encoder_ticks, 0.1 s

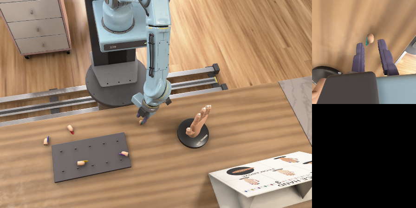R joints -15 46 -15 96 -16 37 61, 631 6 55, 14 -23 -96, -86 -50 -1, 24. Torso joints 497. Base. Camera 1141 -174 1129, -46 20 -87, 23 97 10
1878,2569,1881,3144,1867,2472,2738,24,497,0,0,2048

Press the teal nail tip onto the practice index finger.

1879,2589,1882,3148,1881,2440,2754,24,497,0,0,2048
